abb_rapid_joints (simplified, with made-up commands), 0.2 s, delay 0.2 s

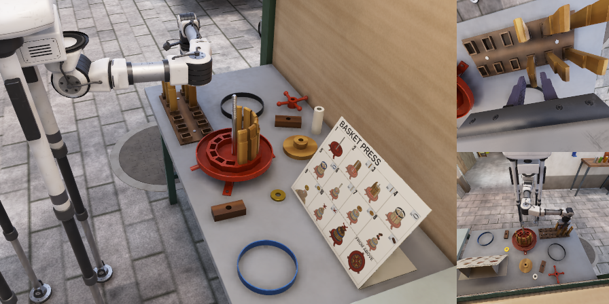R joints 13 86 -91 98 87 -89 -96, 665 307 907, -1 0 -100, -2 100 0, 30. Torso joints 680. Base. Camera 292 -1204 1798, 25 72 -64, 94 -34 -1
MoveAbsJ [13.4,86.4,-91.1,98.1,86.6,-89.2,-96.2], v10, fine, tool0;
g_MoveTo 30.2;
Set_torso [679.6];
Set_base [0.0,0.0,0.0];

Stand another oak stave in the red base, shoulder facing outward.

MoveAbsJ [13.3,85.1,-92.2,97.8,85.1,-88.3,-96.4], v30, fine, tool0;
g_MoveTo 0.2;
